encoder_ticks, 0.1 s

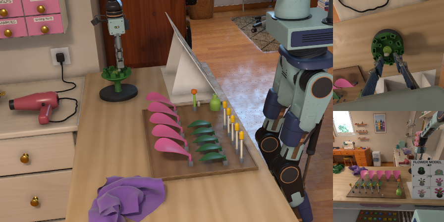R joints 7 67 -2 47 2 65 -13, 703 -88 925, 0 0 -100, 8 -100 0, 36. Torso joints 439. Base. Camera 650 1708 1527, -6 -90 -42, -99 10 -7
2126,2815,2029,2587,2070,2788,1898,36,439,0,0,2048

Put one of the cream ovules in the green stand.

2127,2826,2029,2571,2070,2793,1898,36,439,0,0,2048
